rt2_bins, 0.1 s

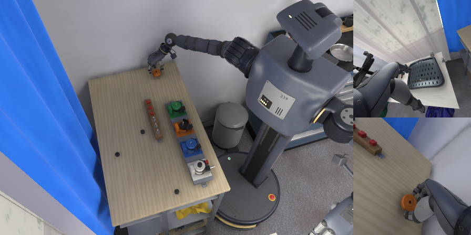R 140 -715 27, 0 0 -100, 92 -39 0, 29, tips 15 16 124, 15 75 125, 7 44 71, -10 40 62, -21 40 57. L 380 360 400, 0 0 -100, -100 0 0, 96, tips 15 12 123, 21 -106 124, 4 -106 125, -13 -107 122, -28 -104 102. Base. Camera 809 235 1199, -38 -43 -82, -75 66 0

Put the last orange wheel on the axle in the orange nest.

0 133 139 134 128 128 136 219 128 128 128 128 128 128 128 128 128 128 128 127 128 128 127 128 128 128 128 128 128 0 128 128 128 128 128 128 128 128 128 128 128 128 128 128 128 128 128 128
